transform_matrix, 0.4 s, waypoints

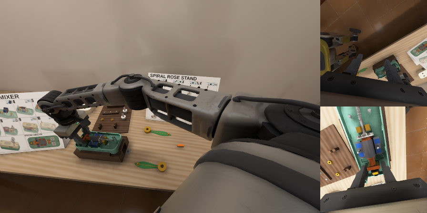R 534 41 116, 0 0 -100, -71 71 0, 40. L 330 200 344, 0 0 -100, 100 0 0, 60. Base. Head -40 42. Camera 104 -53 548, 57 -47 -67, -64 -77 0
right matrix: -0.708 -0.707 0.004 0.534 -0.707 0.708 0.002 0.041 -0.004 -0.002 -1.000 0.116; gripper: 0.040
left matrix: 0.000 1.000 -0.001 0.330 1.000 0.000 0.000 0.200 0.000 -0.001 -1.000 0.344; gripper: 0.060
base: 0.000 0.000 0.000
head: -0.691 0.734

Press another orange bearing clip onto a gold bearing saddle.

right matrix: -0.708 -0.707 0.003 0.534 -0.707 0.708 0.003 0.041 -0.004 0.000 -1.000 0.176
left matrix: 0.005 1.000 0.002 0.330 1.000 -0.005 -0.004 0.199 -0.004 0.002 -1.000 0.344
head: -0.689 0.734
